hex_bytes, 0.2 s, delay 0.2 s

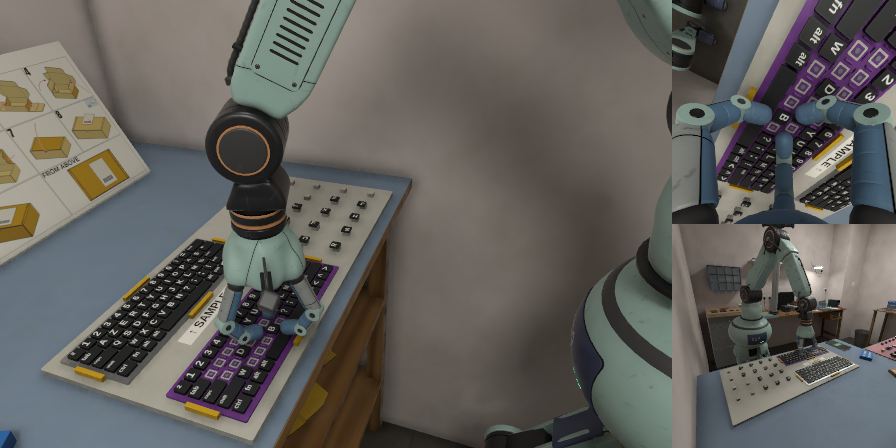R -90 419 443, -1 100 0, -95 -1 32, 26, tips 0 -21 132, 18 10 133, -18 11 133. Base. Camera 435, -1 52 85, 100 2 0

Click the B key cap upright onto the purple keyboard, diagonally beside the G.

78F7BA7D886F729800D07800800800800800800800800800800800800
